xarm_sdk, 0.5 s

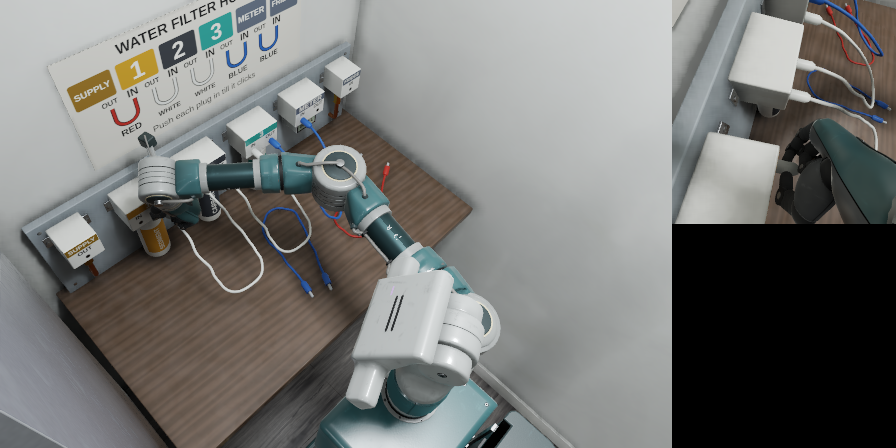R 680 7 959, 40 39 -83, -19 -85 -49, 1, tips 13 36 105, 19 58 107, 6 45 62, -10 43 56, -22 42 51. Base. Camera 29 258 1916, 34 -45 -83, -71 -70 9
arm.set_servo_cartesian([680.4, 6.8, 959.2, -149.4, -15.8, -21.6])
arm.set_gripper_position(6)
arm.move_thumb(13.3, 35.7, 105.0)
arm.move_index(18.7, 57.7, 107.0)
arm.move_middle(6.0, 45.1, 62.3)
arm.move_ring(-10.0, 42.6, 55.6)
arm.move_little(-21.8, 41.7, 50.7)
base.move(0.0, 0.0, 0.0)

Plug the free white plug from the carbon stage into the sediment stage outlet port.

arm.set_servo_cartesian([677.5, 6.4, 958.1, -149.4, -15.8, -21.6])
arm.set_gripper_position(0)
arm.move_thumb(21.3, 58.4, 90.5)
arm.move_index(23.5, 34.4, 90.1)
arm.move_middle(6.0, 45.1, 62.2)
arm.move_ring(-10.1, 42.9, 55.5)
arm.move_little(-21.1, 40.9, 51.3)
base.move(0.6, 0.0, 0.0)
